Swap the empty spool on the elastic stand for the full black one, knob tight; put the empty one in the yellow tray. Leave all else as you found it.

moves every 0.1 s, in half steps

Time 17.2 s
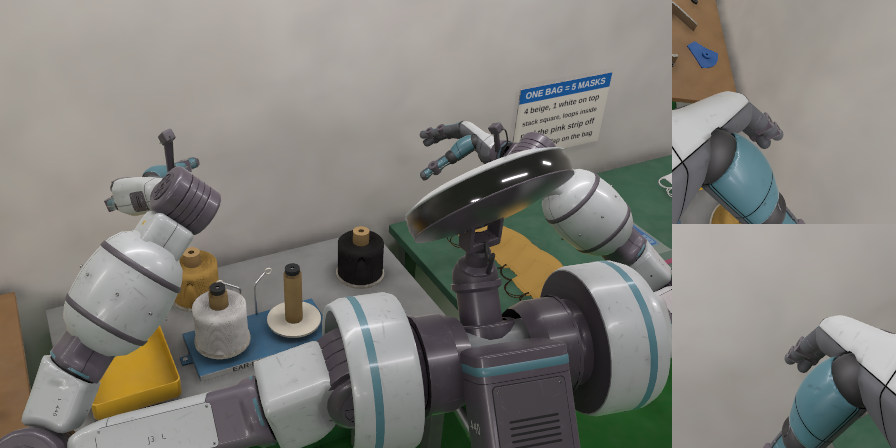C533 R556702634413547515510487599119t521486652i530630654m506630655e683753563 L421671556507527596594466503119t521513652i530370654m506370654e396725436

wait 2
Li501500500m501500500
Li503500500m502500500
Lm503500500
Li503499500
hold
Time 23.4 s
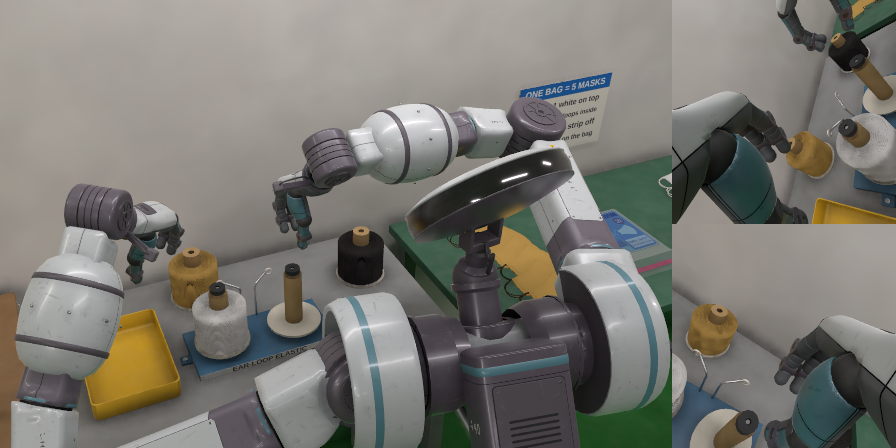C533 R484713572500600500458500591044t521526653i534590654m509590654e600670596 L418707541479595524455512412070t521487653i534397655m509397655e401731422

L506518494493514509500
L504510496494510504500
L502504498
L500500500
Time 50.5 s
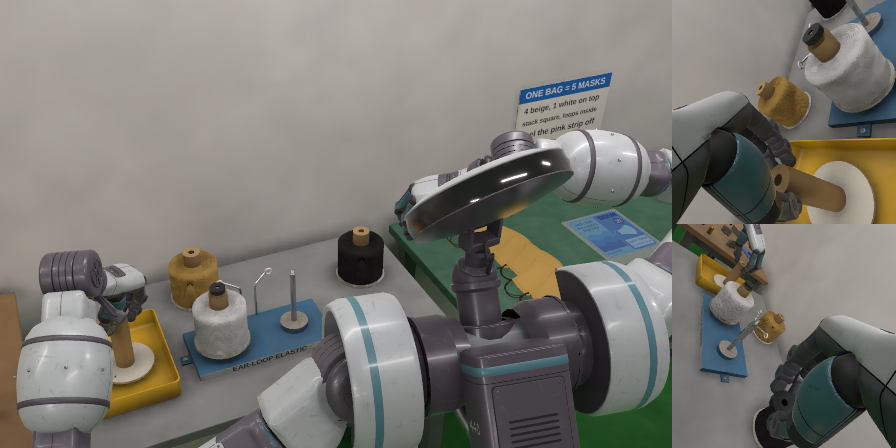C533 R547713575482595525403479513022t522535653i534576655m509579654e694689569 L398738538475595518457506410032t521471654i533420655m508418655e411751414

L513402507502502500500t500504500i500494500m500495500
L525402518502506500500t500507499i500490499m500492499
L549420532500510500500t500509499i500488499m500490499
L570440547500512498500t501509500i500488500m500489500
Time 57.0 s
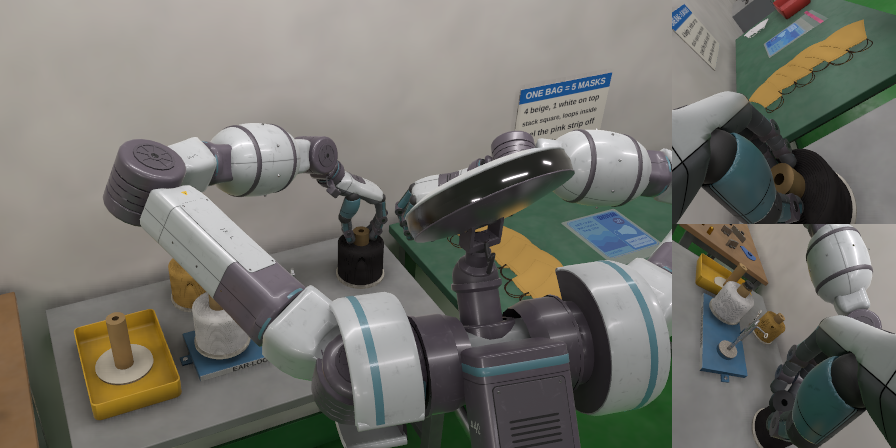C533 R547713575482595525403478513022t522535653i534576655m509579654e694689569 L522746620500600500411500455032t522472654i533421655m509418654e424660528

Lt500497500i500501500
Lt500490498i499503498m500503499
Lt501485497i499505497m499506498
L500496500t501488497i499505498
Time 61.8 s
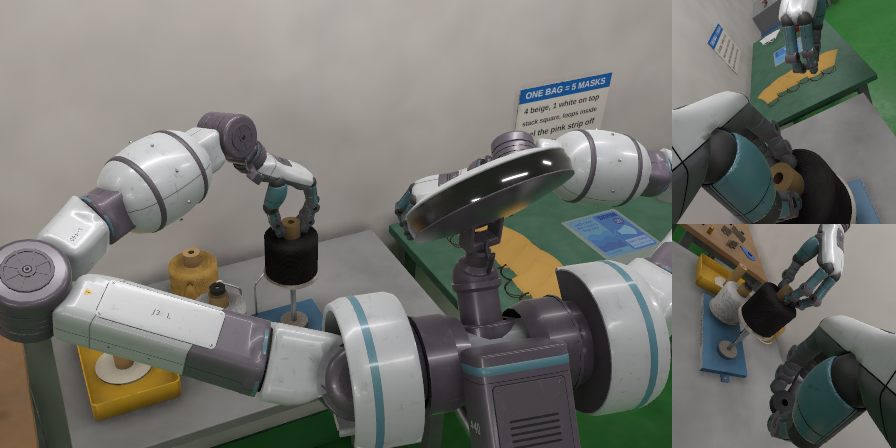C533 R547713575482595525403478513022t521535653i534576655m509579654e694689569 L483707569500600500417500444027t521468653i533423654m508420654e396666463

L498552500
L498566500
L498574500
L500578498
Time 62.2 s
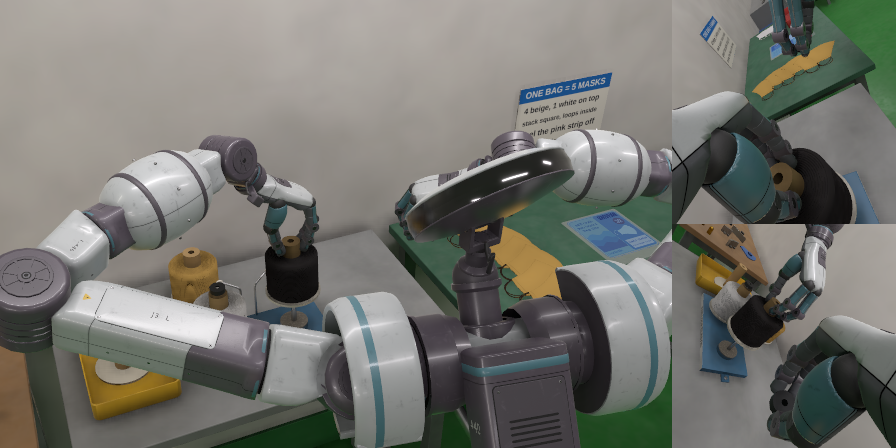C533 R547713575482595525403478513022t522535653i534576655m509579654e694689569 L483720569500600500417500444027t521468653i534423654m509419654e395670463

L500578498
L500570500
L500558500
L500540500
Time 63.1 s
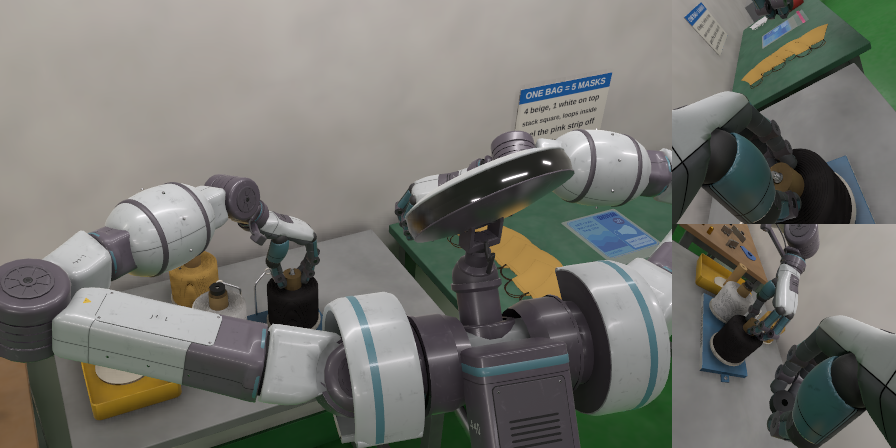C533 R547713575482595525403478513022t522535653i534576655m509579654e694689569 L483738569500600500417500444027t521468653i534423654m509419654e394675464

R498500500 L498492500t500494499i500502499m500503499
R492500501500496500500 L498480500t500501500i500499500m500499500
R482500499500490498500 L500466500
R464500497498482494500 L500444500t500501500i499500500
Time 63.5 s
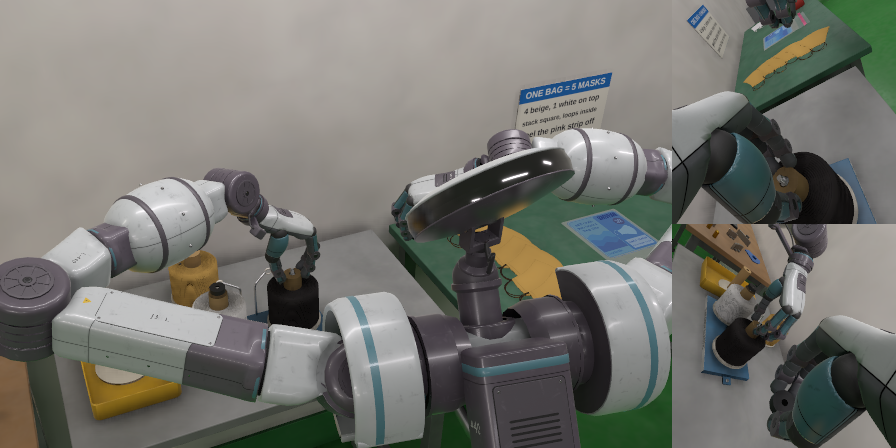C533 R545713574482595524403479509022t522535653i534576655m509579654e693689571 L483733569500600500417500444030t521470653i534421655m509418654e394674463

R446500496497474492500 L498426498t500501500i499500500m500500499e502490494
R432502497495468490500e424494558 L488416495500498500500t500503500i500495500m500496500
R426504498495464490500e414494559 L473418488502494502500t500506500i500489500m500492501
R423502496495462490500t503517495i498489496m499494498e410494557 L448434476506488504500t500508500i500487500m500489501
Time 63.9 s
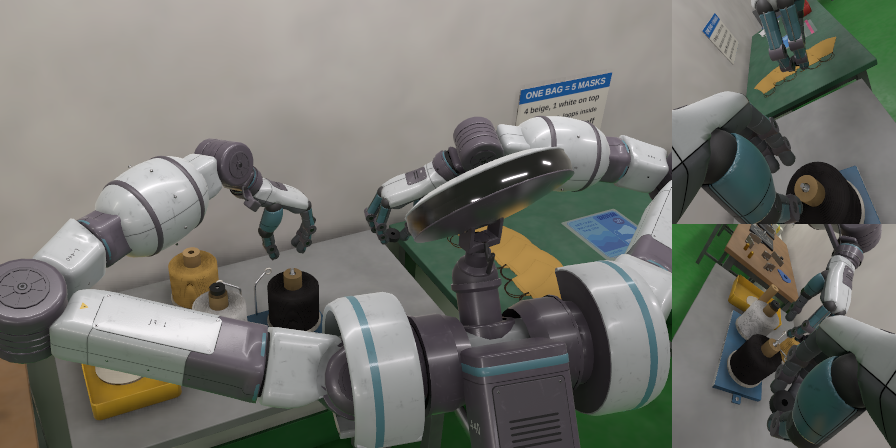C533 R531714573484597517402486486022t522535653i534576655m509579654e678688581 L480717567499600502419500442040t521474653i533415655m509413654e394672460

R423502494497462490500m499493498 L423456462508484505500t501510500i500487500m500489501
R423500494497464490500 L406478453511482507500t501511500i500488500m500489500
R421502494495464490500 L400494451511480507500t500511500i500488500m500489500
R423502496495464490500e391508542 L400500451511480509500t500507500m500493500
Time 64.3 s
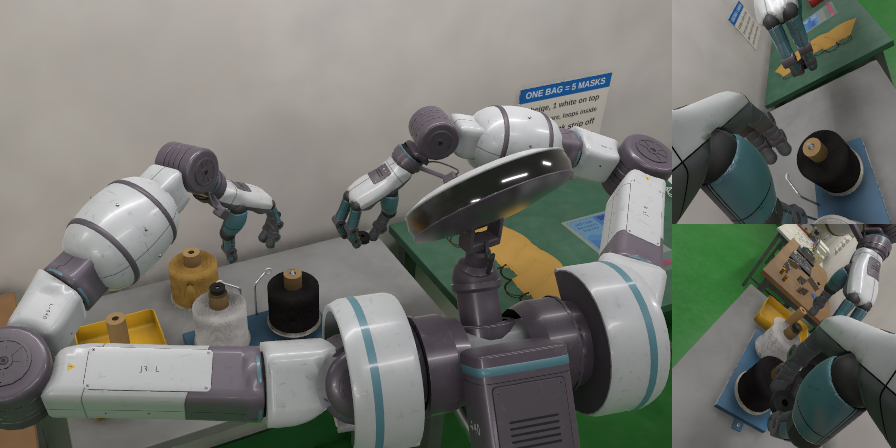C533 R516714572487599510408492461021t522535653i534576655m509578655e657688592 L460712558494599509427502431067t521486653i533399655m509399655e392688443

R423502496495462490500e386502537 L400500451511478509500t500503500m500496500
R423502496497462490500e382500531 L400500451511478509500
R423502494497464490500e384508527 L398500452511478509500
R423502494497464490500e381510521 L398500452511480511500
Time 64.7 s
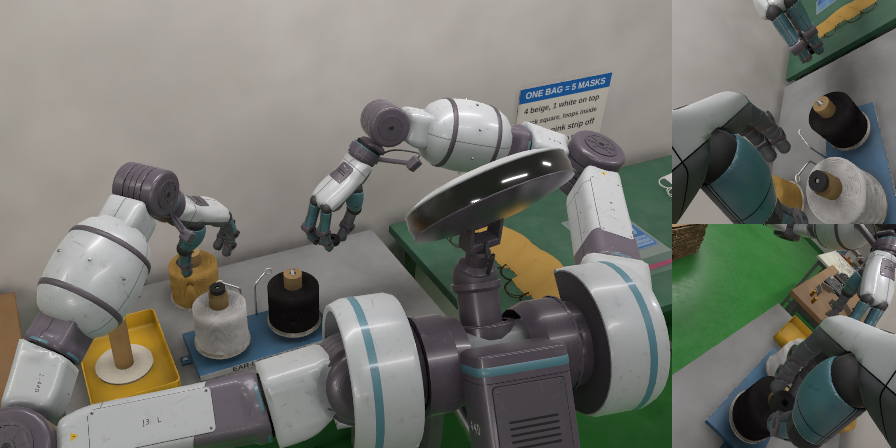C533 R500715570492600505421497439021t522535653i534576655m509578655e634689598 L439712548486598516438504421071t521488653i533397655m509397655e395711429

R423504496495464490500e377506513 L400498453511480511500
R423508496495464490500e380506507 L406498455509480509500
R427520496497466490500e382506501 L417500460507482508500
R442540496497472492500e410522499 L438502471504486506500
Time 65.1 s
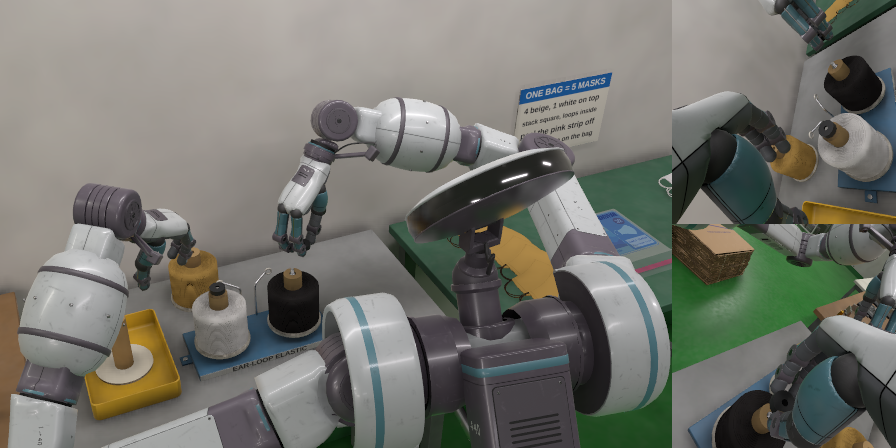C533 R485718569498600501439499421021t522535653i534576655m509578655e609691600 L421711540479596520449507414071t521488653i533397655m509397655e400727420

R460548497500480496500e436524497 L461498483504492506500
R482550499500490498500e470526498 L483500493
R496536500e494516500
R502520502
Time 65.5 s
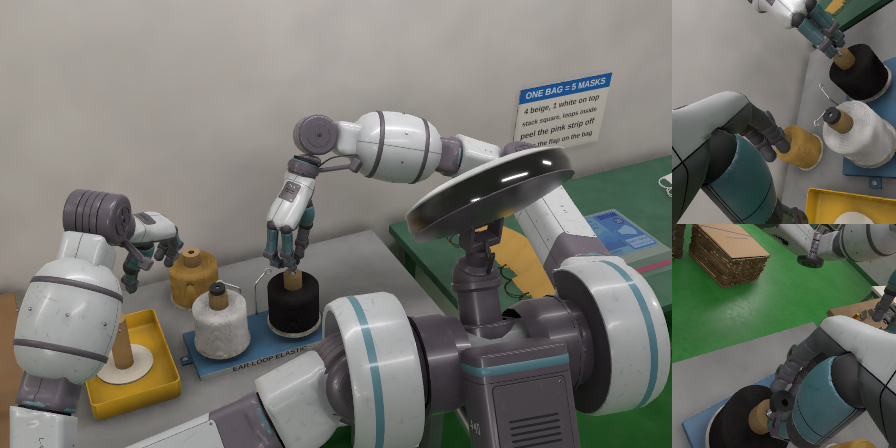C533 R482727569500600500445500417021t522535653i534576655m509578655e601696600 L417711538476595521450507414071t521488653i533397655m509397655e402731418

R500506500
hold
hold
R502506500
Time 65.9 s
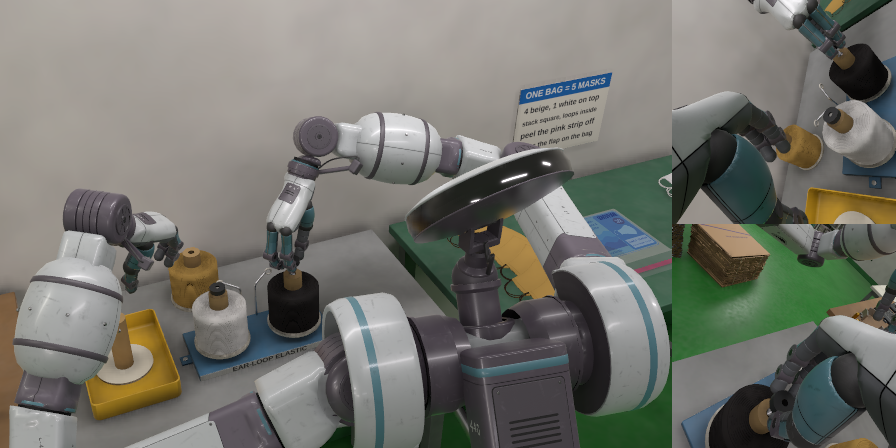C533 R482727569500600500444500417021t522535653i534576655m509578655e601696600 L417711538476595521450507413071t521488653i533397655m509397655e402731418

R502512502
R502514502
R500510500
R500510500
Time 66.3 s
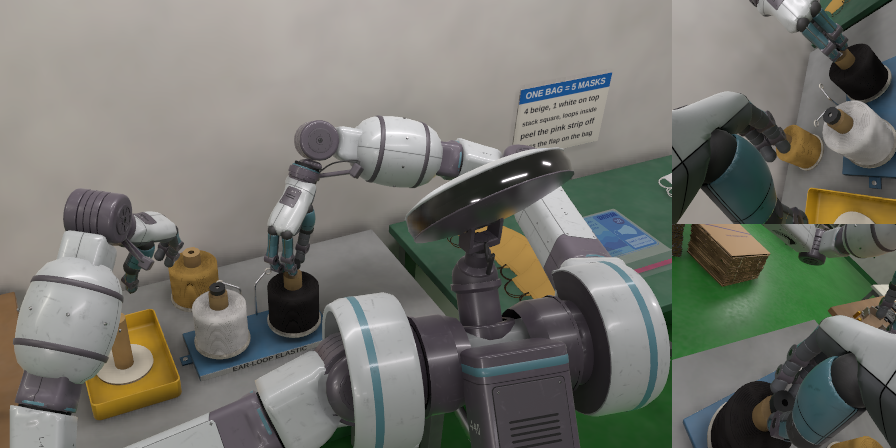C533 R482729569500600500444500417021t522535653i534576655m509578655e602698600 L417711538476595521450507413071t521488653i533397655m509397655e402731418

R500510500
R500508500
R500508500500504500500
R500510500500522498500
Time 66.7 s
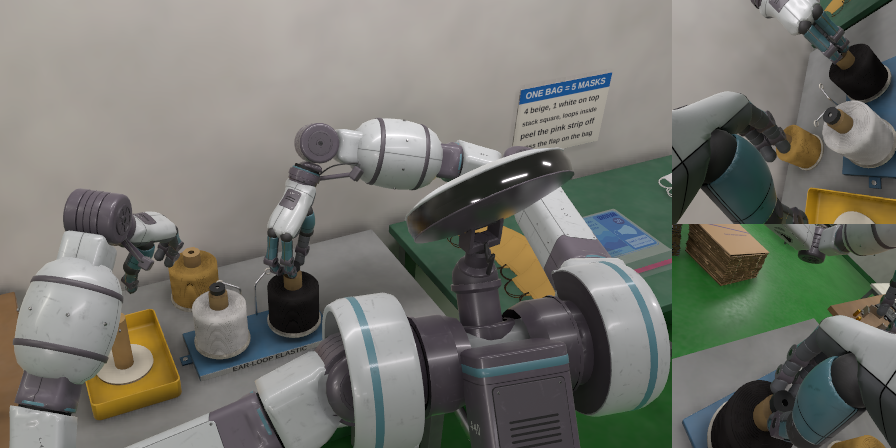C533 R482731569500600500442500418021t522535653i534576655m509578655e602699600 L417711538476595521450507413071t521488653i533397655m509397655e402731418

R500506500500544498500t502515497i498490497m500495498e544482503 L500500500
R502502500500566500500t502513497i498491497
R502502500500580502500t502515497i498490497e566448499
R502502500500584502500t503518496i498489497m500493498
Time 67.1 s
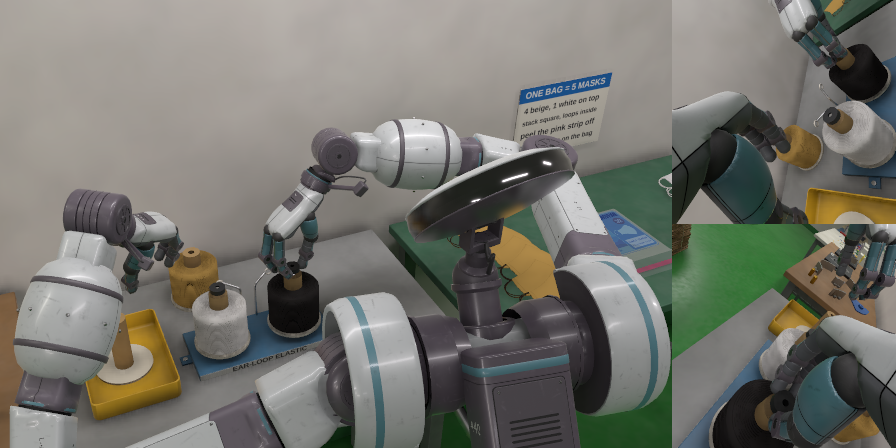C533 R482731569501600500411501454022t520535653i534576655m509579655e612693600 L417711538476595521450507413071t521488653i533397655m509397655e402731418

R502502500500580502500
R502502500500578502500t504517495m500493497
R502502500500576502500m500492497
R502502500500576500500e502470496
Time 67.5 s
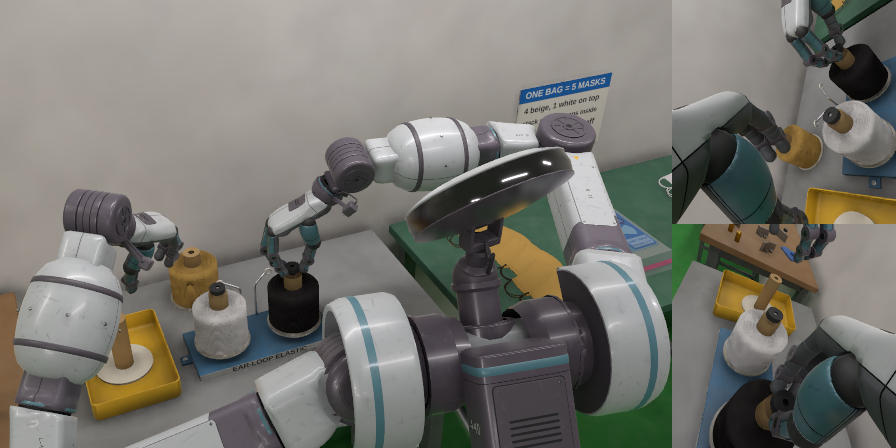C533 R482731569500600500400500506021t520536653i534576655m509579655e618680599 L417711538476595521450507413071t521488653i533397655m509397655e402730418

R502502500500576500500e478522504
R502502500502564500500e475550510
R502502500502536502500
R502502500
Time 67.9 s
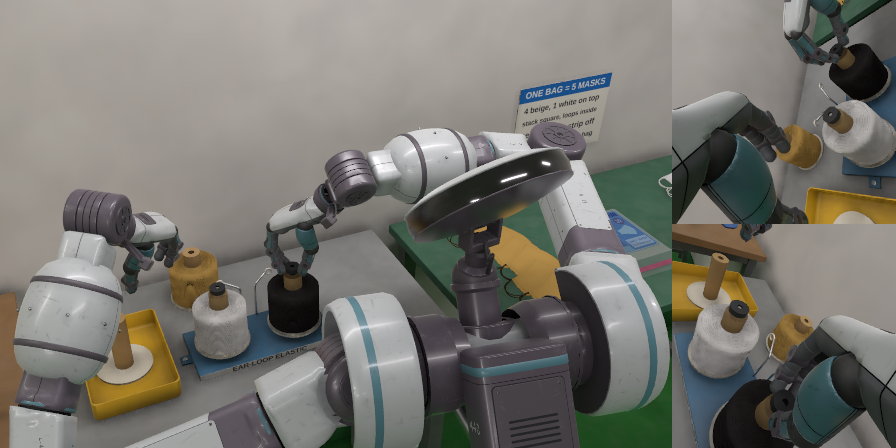C533 R482731569499600500408499540021t521536653i534576655m509579655e615685600 L417711538476595521450507413071t521488653i533397655m509397655e402731418

hold
hold
R496498498500498498500t502509498i498493498m500495498
R490496497t500501500i500499500m500499500
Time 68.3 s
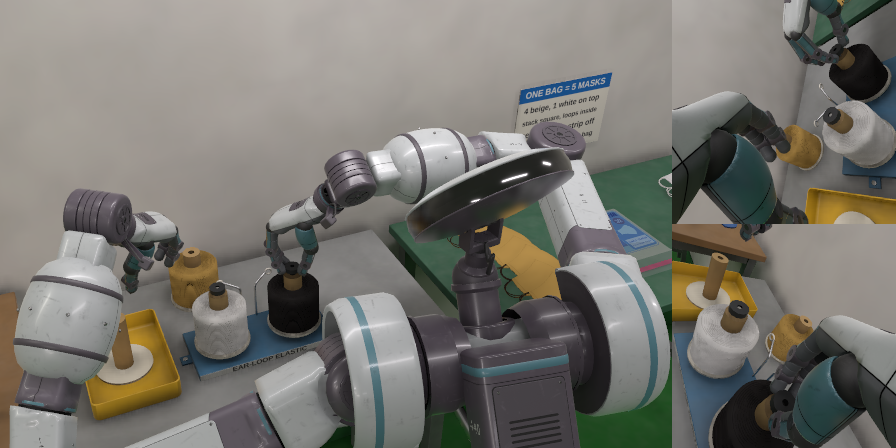C533 R481731569500600500408500540022t520535653i534575655m509579655e614685600 L417711538476595521450507413071t521488653i533397655m509397655e402731418

R483496491500496498500t501500500i500501500m500501500
R475498486500494500500t501501499
R467498486500492500500t501502499i500503500m500502500
R461500493500492500500t501503499m500502500
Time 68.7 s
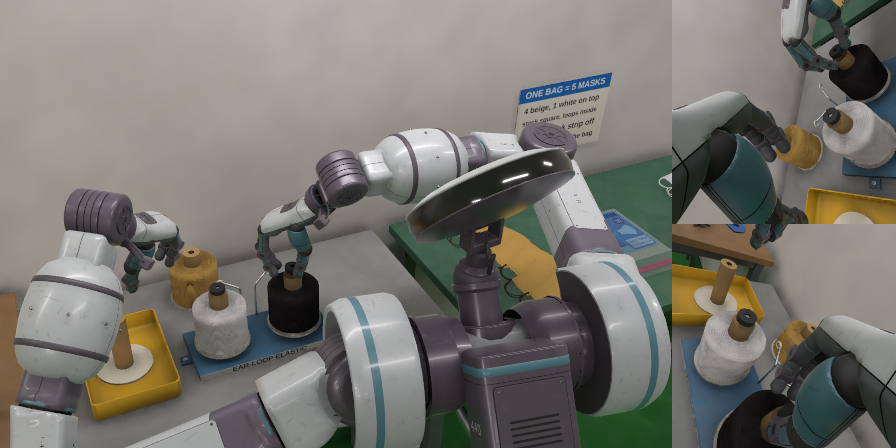C533 R477731566500600500407500536031t521528654i534577655m509581655e610685599 L417711538476595521450507413071t521488653i533397655m509397655e402731418

R454500505500488500500t501502499i500505500m500505500
R451500520500484500500t500500499i500510500m500508500
R463500537500484502500t498496499i500512500m500509500
R483500545502484502500e506508502
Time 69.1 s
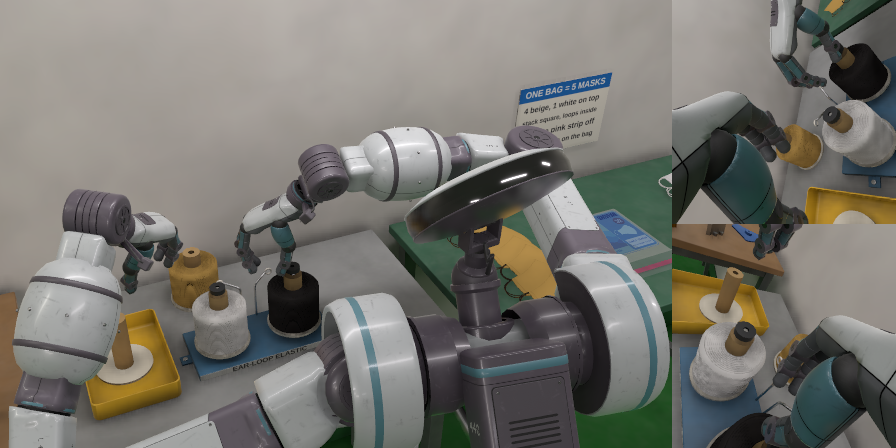C533 R468731570500600500404500527040t526528653i534588655m509589655e603687599 L417711538476595521450507413071t521488653i533397655m509397655e402730418

R511500545502482502500t494494500m500502500
R533500536500480500500
R547502514500482500500t493489501
R551504488500482500500t496487501i499500499
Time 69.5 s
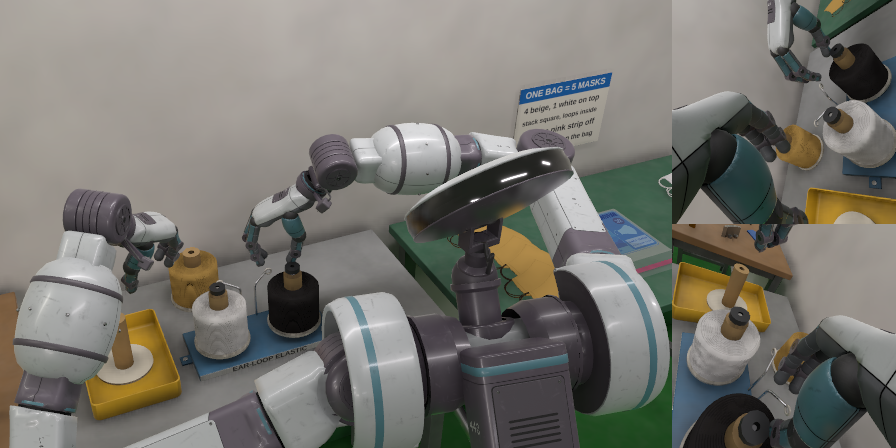C533 R475731575500600500401500515044t518526652i534590655m509590655e610689600 L417711539476595521450507414071t521488653i533397655m509397655e402731418

R537502461500482500500t499489501
R516500449500482500500t502494501
R490500451500482500500t503503500e482498499
R469502460500482500500t503507500
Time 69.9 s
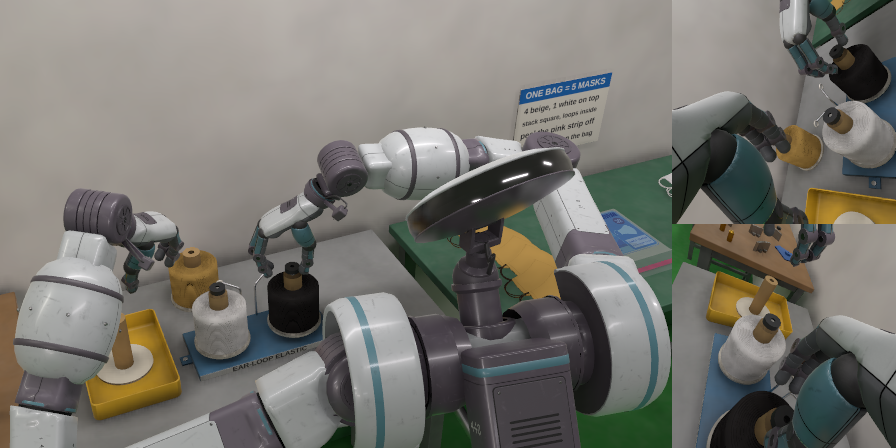C533 R477731566500600501400500502053t519518653i533590654m509590655e612691600 L417711538476595521450507413071t521488653i533397655m509397655e402731418

R456500481498484498500
R452500502498484500500t502511500
R460502527500482500500t499512499
R477502544500482500500t495511499
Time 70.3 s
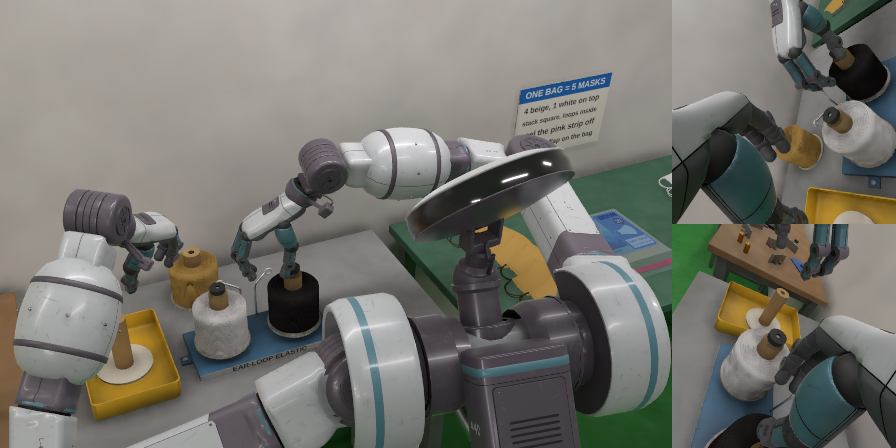C533 R469731566500600500400500490042t529528653i533590654m509590655e604692600 L417711538476595521450507413071t521488653i533397655m509397655e402730418

R506502550500482500500t491507499
R529502540500482500500t492501500
R548502518500482500500t494496500e542514503
R552502494500482500500t496493501e546510502
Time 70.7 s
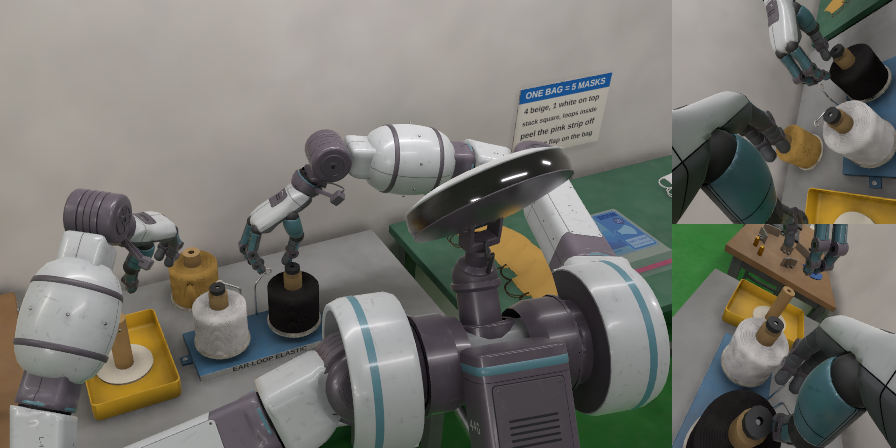C533 R474731572500600500402500478035t517535652i533590654m509590655e607696600 L417711539476595521450507413071t521488653i533397655m509397655e402730418

R542500469500482500500t500490501e532508502
R524502450500482500500t503491502e510510501
R498500444500482500500t507494501e482504499
R474500452500484498500t509500501
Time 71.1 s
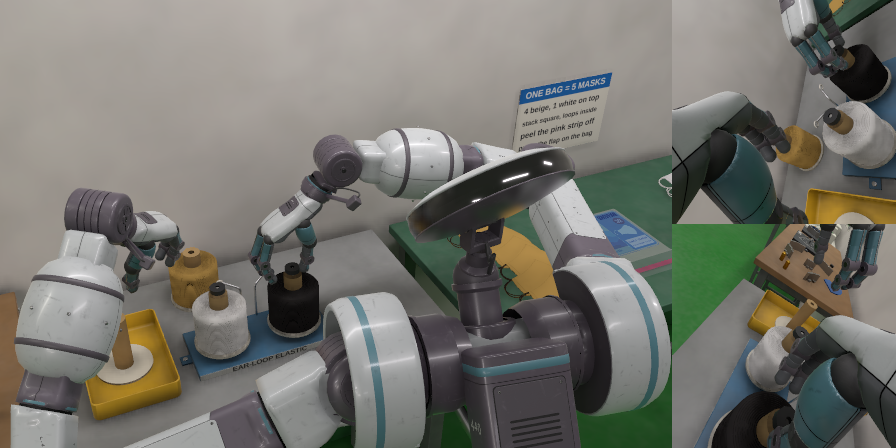C533 R478731564500600501406500466053t517517654i533590654m509590655e611697600 L417710539476595521450507413071t521488653i533397655m509397655e402731419

R456500471500484498500t508505500
R450502496498484500500t504510499
R458502523498482500500t500511499
R475502542500482500500t494510499
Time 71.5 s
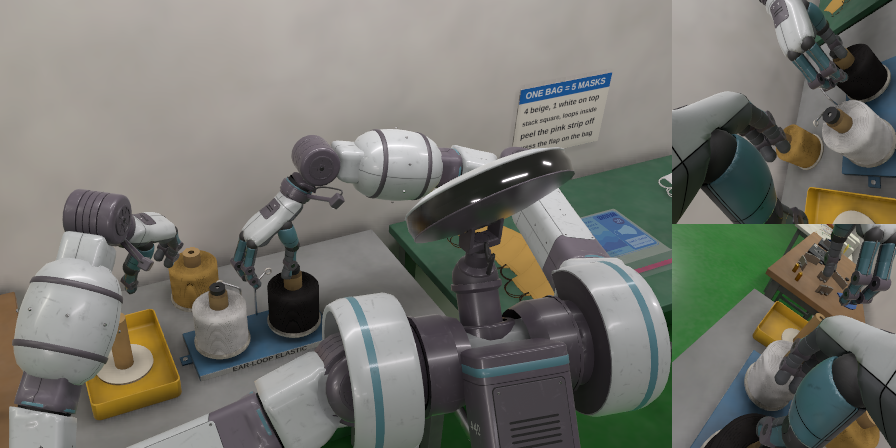C533 R470731563500600500411500455041t530529653i533590654m509590655e600699600 L417711538476595521450507413071t521488653i533397655m509397655e402730418

R502502550500482500500t491504499
R527502544500482500500t490498500e520514502
R548502524500482500500t493493501e534512503
R554502500500482500500t497489502e538512503
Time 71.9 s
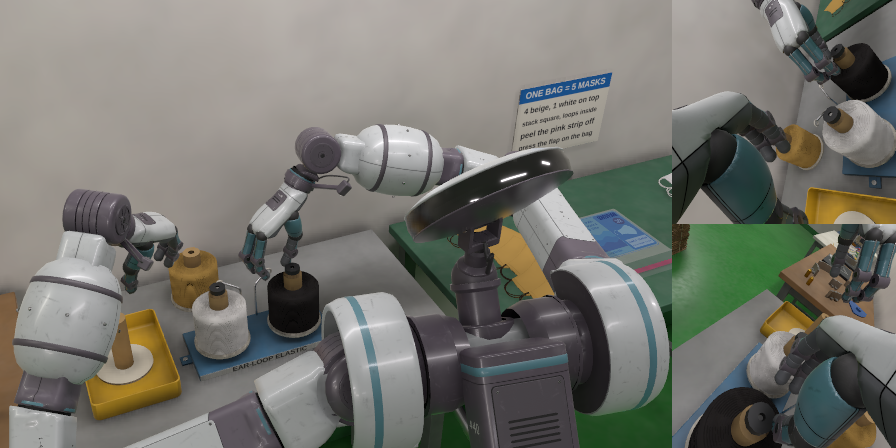C533 R475731569500600500417500445037t515533652i533590654m509590655e602702600 L417711538476595521450507413071t521488653i533397655m509397655e402731418

R546502472500482500500t501489502e530510502
R531502454500484500500t506492501
R506500445500484500500t507497501
R482500449500482498500t508502500
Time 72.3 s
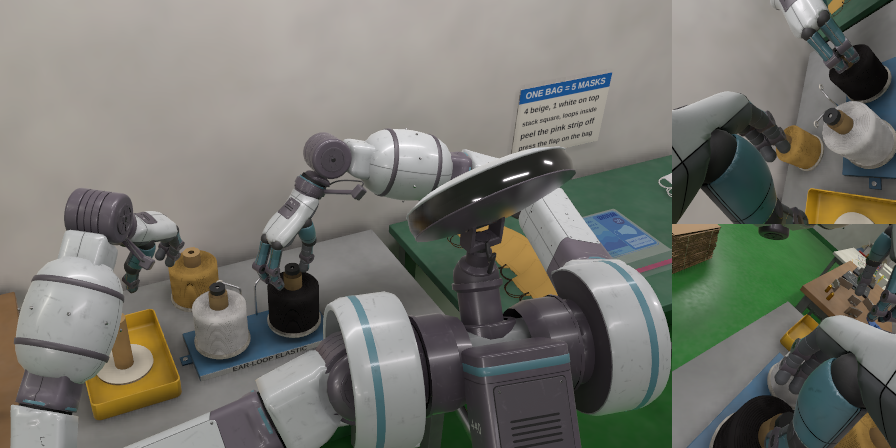C533 R480732561499600500424500435053t520517654i533590654m509590655e605704600 L417711538476595521450507413071t521488653i533397655m509397655e402730418

R459500467500482498500t506506500
R449502492500482498500t502509500
R453502520500484500500t497510499
R469502544500482500500t491508499e463504495
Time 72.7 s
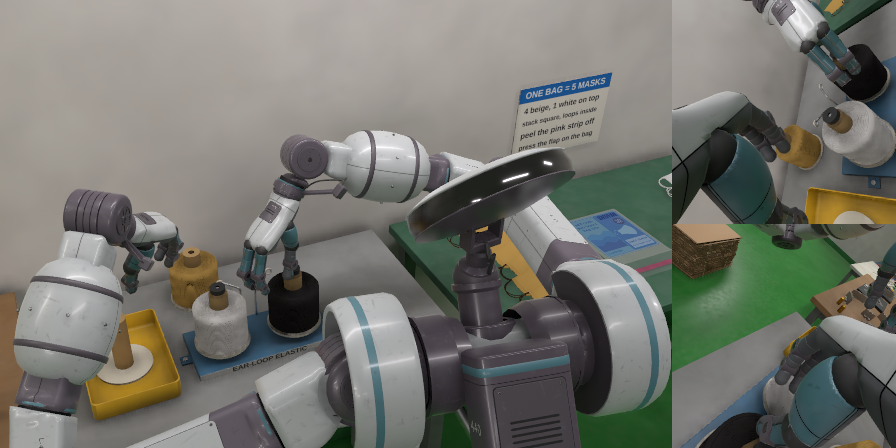C533 R471731560500600500432500427040t529530653i533590654m509590655e594704599 L417711538476595521450507413071t521488653i533397655m509397655e402730418

R496502556498482500500t489502499e490504499
R526502554500482500500t491497500
R555500540500482500500t494494501
R568500521500484500500t498492501
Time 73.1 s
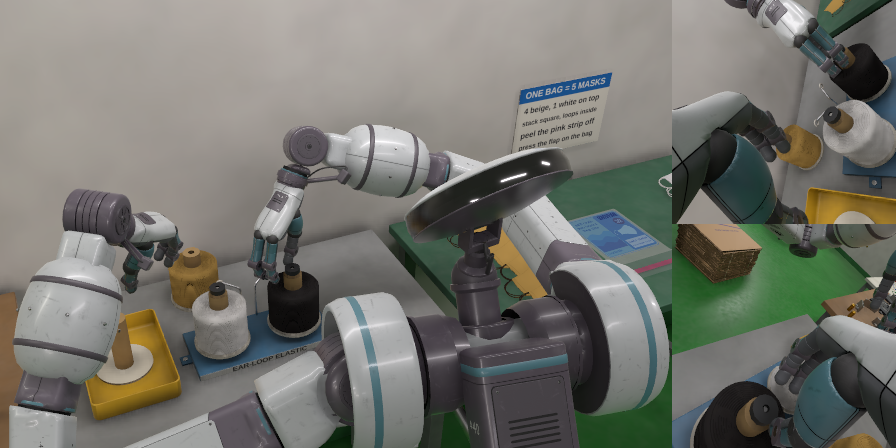C533 R478732569500600500442500419041t518529652i533590654m509590655e595706599 L417711538476595521450507413071t521488653i533397655m509397655e402731418

R549500506500490500500t500494501
R518498501t502497501
Rt503499501
hold
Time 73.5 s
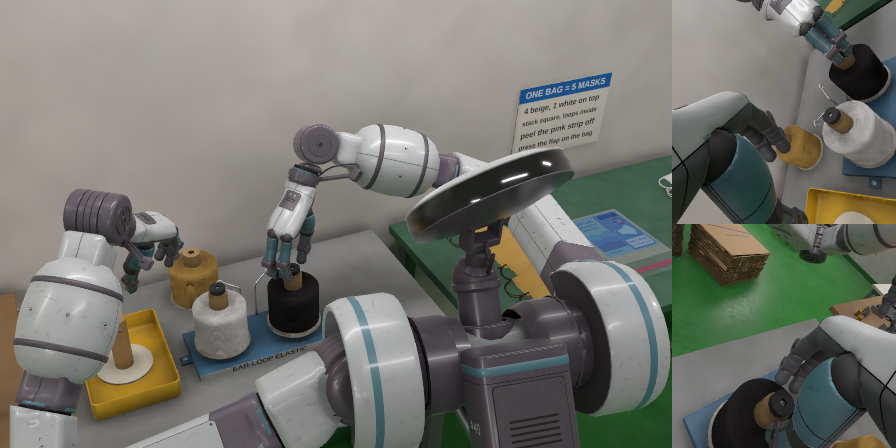C533 R482731569500600500444500417045t520525654i533590654m509590655e600707599 L417711538476595521450507413071t521488653i533397655m509397655e402731418

Rt502501500
hold
R502500502
hold
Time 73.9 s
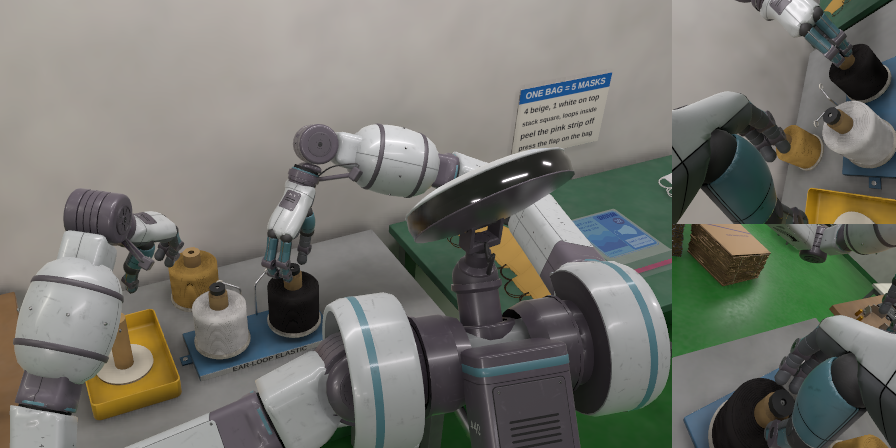C533 R482731569500600500444500417044t521526654i533590654m509590655e600707599 L417711538476595521450507413071t521488653i533397655m509397655e402731418

hold
hold
Rt500504500i500498501m500496500
Rt500506500i500496501m500494500
Ri500496500
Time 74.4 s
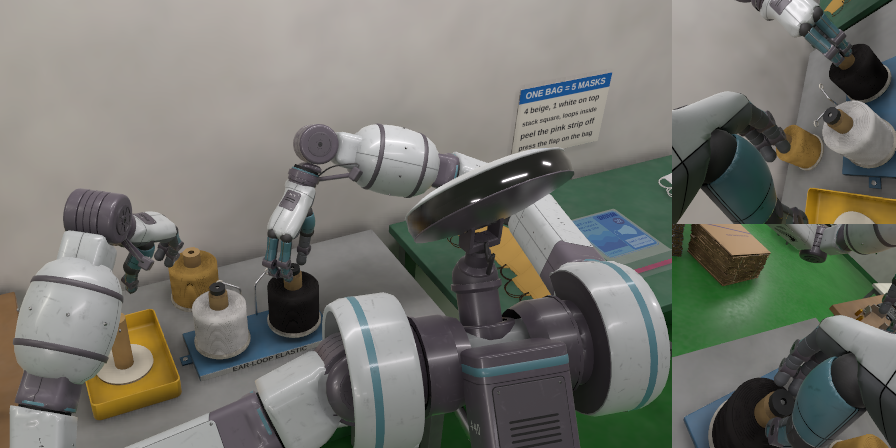C533 R482732569500600500444500417037t521530653i533588655m509586655e600707599 L417711538476595521450507413071t521488653i533397655m509397655e402731418

Rt500505500i500494500m500494500
Rt500505500i500493500m500494500
Rt500505500m500494500
Rt500504500i500494500m500494500
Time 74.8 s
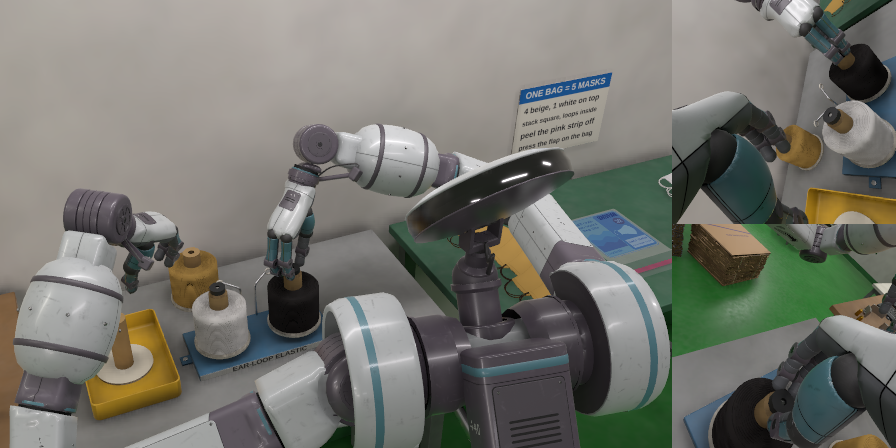C533 R482731569500600500444500417025t521535654i533581655m509580655e600707599 L417711538476595521450507413071t521488653i533397655m509397655e402731418

Rt500501499i500498499m500498499
Rt501514496i499492498m499493497
Rt503527491i498486496m499487494
Rt504537486i498481494m499482492
Rt505535486m499483492
R502498500500512500500t505535486i497481493m498482492e512492501
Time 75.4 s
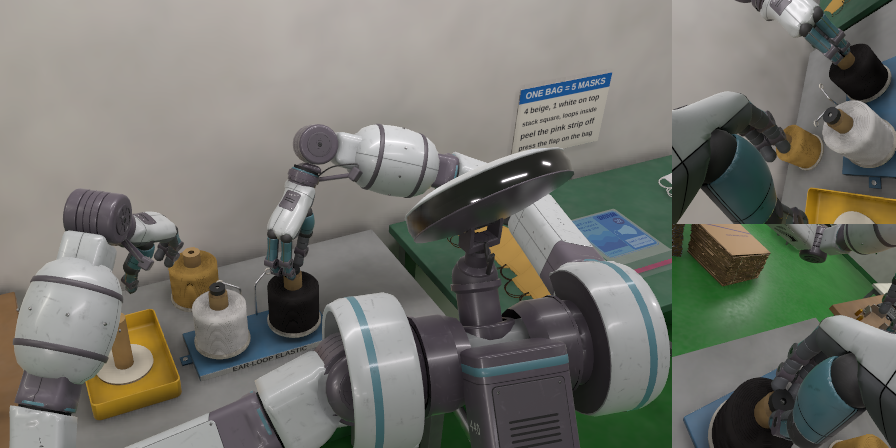C533 R482732569500600500444500417021t521538653i534579655m510578654e600707599 L417711538476595521450507413071t521488653i533397655m509397655e402731418

R502498500500532500500m498482492
R502498500500556500500e557476506
R500498500502578502500i498480493
R500498500502588502500
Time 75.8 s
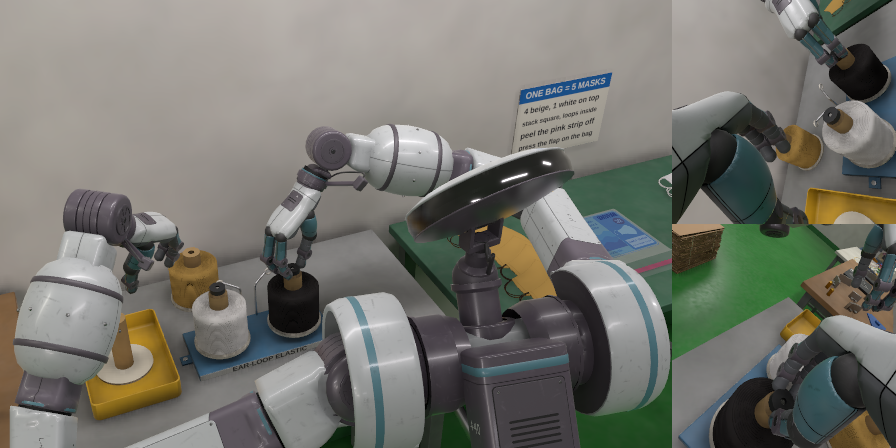C533 R482732569501600500419501441020t521538653i533580655m508577654e609703600 L417711538476595521450507413071t521488653i533397655m509397655e402731418

R502498500500588502500
R500498500500584502500
R500498500500574502500e522464498
R500498500500544502500
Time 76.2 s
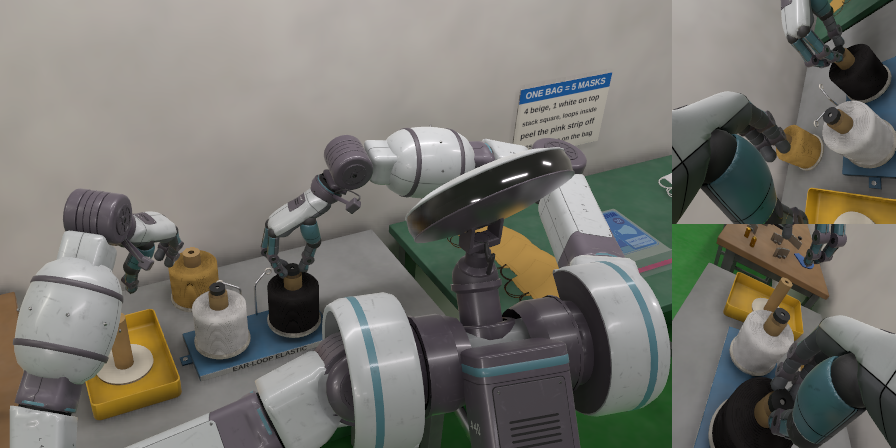C533 R482732569501600500400501496020t521538653i535579655m508577654e617694600 L417711538476595521450507413071t521488653i533397655m509397655e402731418

R500498500500516502500
hold
hold
R498498500500516500500
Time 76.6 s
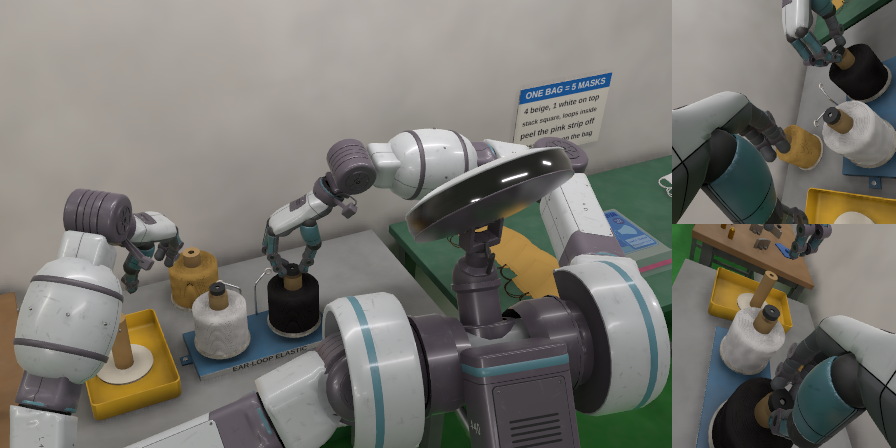C533 R482732569500600500400500503020t521538653i535579655m508577654e617694600 L417711538476595521450507413071t521488653i533397655m509397655e402730418

R498498500500534500500
R500498500502556500500
R500498500502574500500
R498498500500582500500
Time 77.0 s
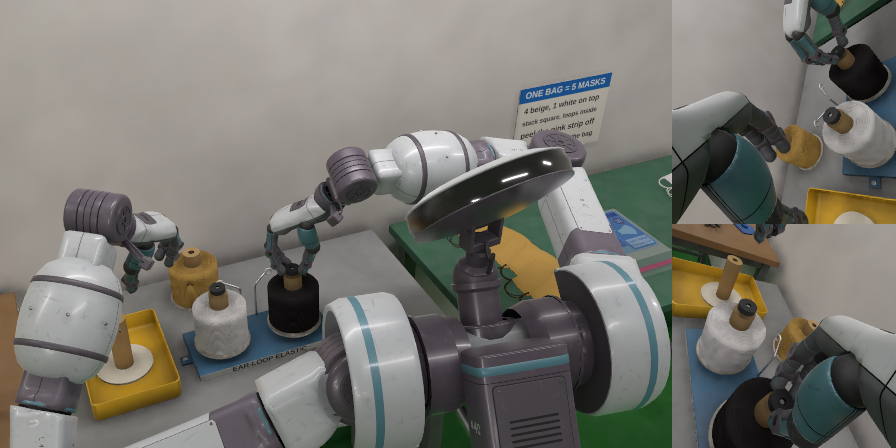C533 R482732569500600500407500538020t522538653i535579655m508577654e614689600 L417711538476595521450507413071t521488653i533397655m509397655e402730418

R498498502500578500500e445458494
R498498502502550500500i496480493m500484493
R498498502504522500500
R498498502502504500500
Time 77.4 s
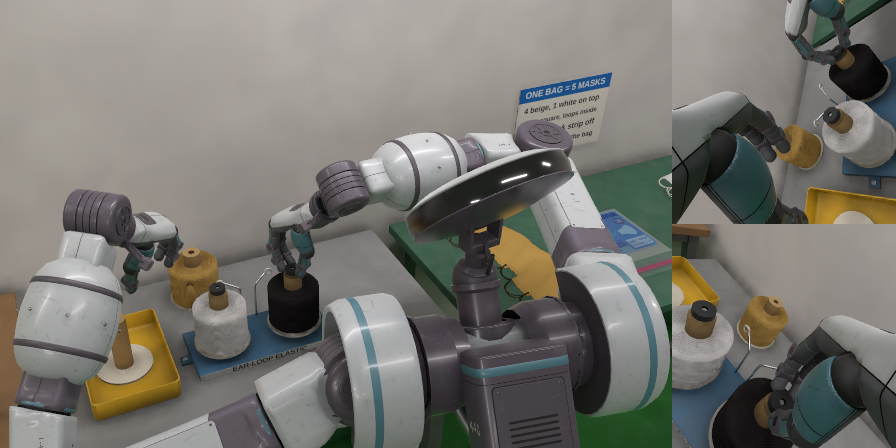C533 R482732569500600500428500569021t522537653i534579655m510577654e607684599 L417711538476595521450507413071t521488653i533397655m509397655e401731418

hold
R498498502500502500500
R498498502500516500500
R500498502500534500500
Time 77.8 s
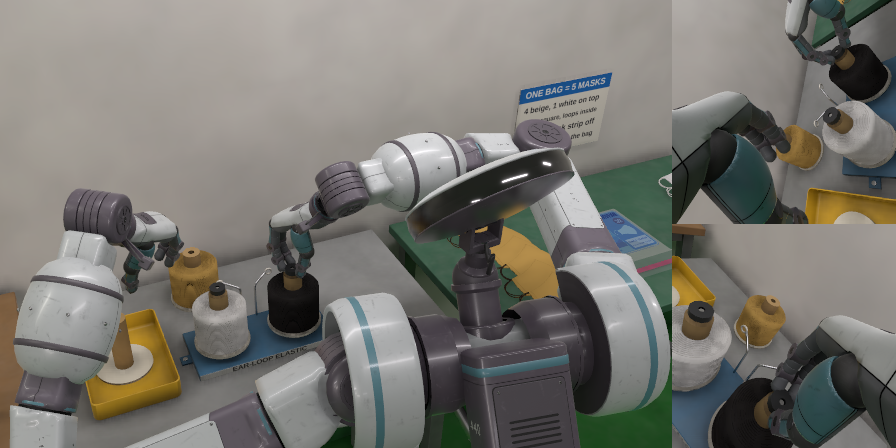C533 R482732569499600500431500572021t522537653i534579655m510577654e606683599 L417711538476595521450507413071t521488653i533397655m509397655e402731418

R498498502500556498500e445476492
R498498502500572498500
R498498502500580498500e418434476 Le500500500
R498500502502578498500e425394464
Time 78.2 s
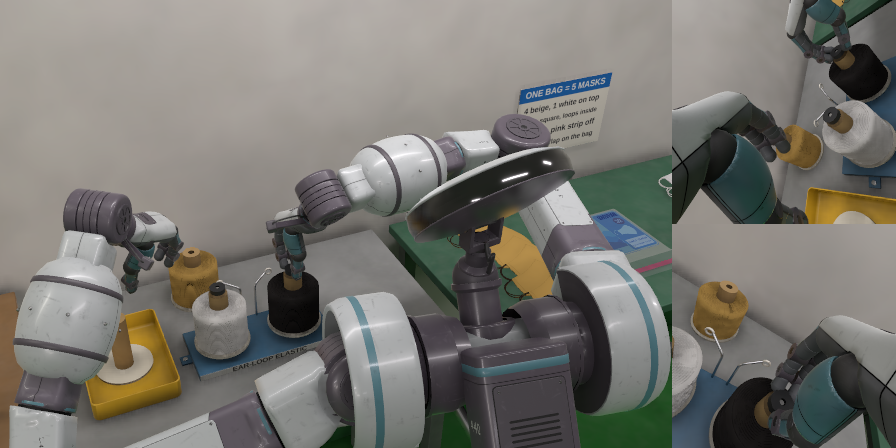C533 R482732569499600499470501595021t521537653i534578655m510577654e593677596 L417711538476595521450507413071t521488653i533397655m509397655e402730418

R498498504502552498500e451406468
R500498504502522498500
hold
hold
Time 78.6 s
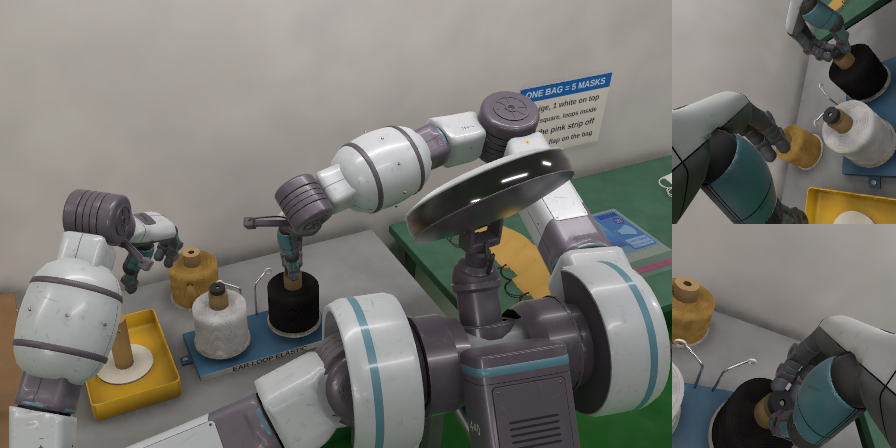C533 R482732569500600500492500600021t521536653i534578654m510577654e587665592 L417711538476595521450507413071t521488653i533397655m509397655e402730418

R500498504500524500500e477464482
R500500504500546500500e456446469
R500500504500558498500e445446464
R500498504500556498500
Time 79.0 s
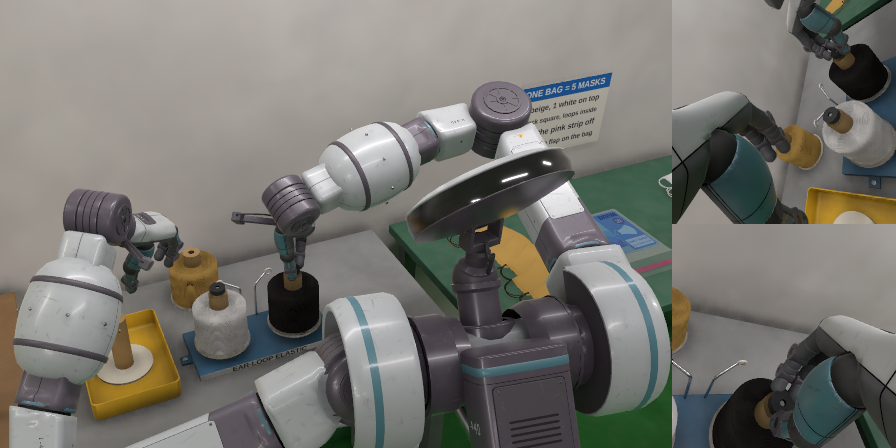C533 R482732569499600500517500599021t519536653i534577654m510577654e580658588 L417711538476595521450507413071t521488653i533397655m509397655e402730418

R502498504500538498500t508537486i497483494m498485493
hold
R502498504
R502498504500502500500t512537486m498484493
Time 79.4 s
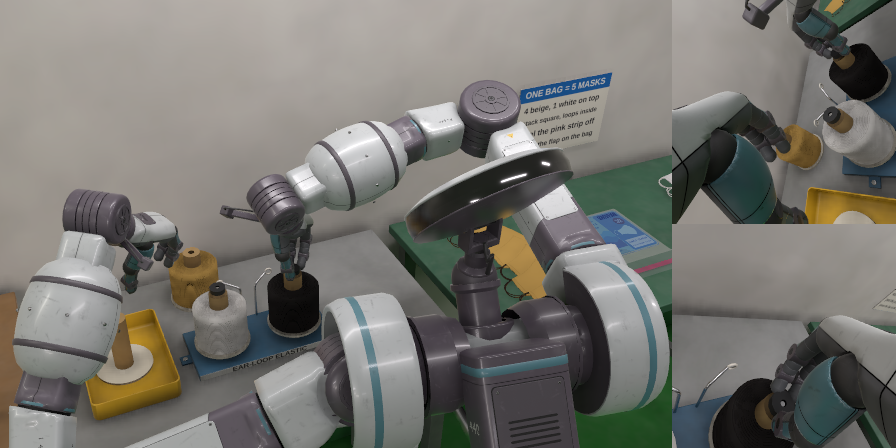C533 R481732569500600500533500595020t517536653i534576654m509577654e576657586 L417711538476595521450507413071t521488653i533397655m509397655e402731418

hold
hold
R504500504500514498500
R502500504500528498500e479496492
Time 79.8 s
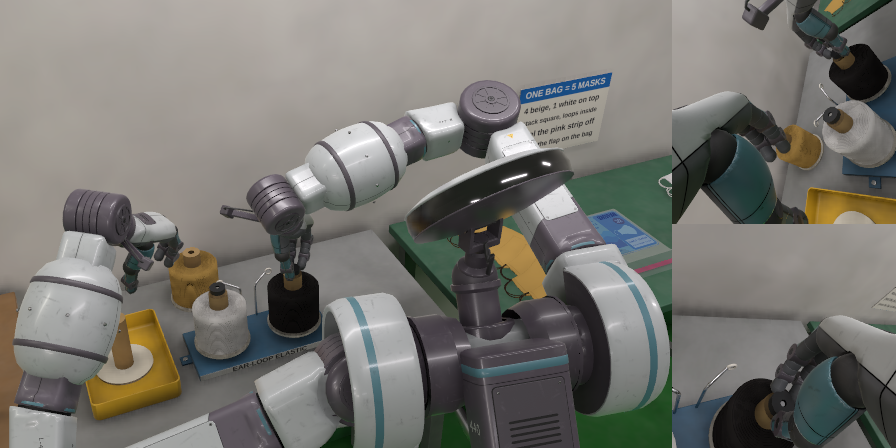C533 R482732569500600501535500593020t518536653i534576654m508577654e575657586 L417711538476595521450507413071t521488653i533397655m509397655e402731418

R502500506498536498500
R502498504498536500500t512538486
R504498504500524500500
hold
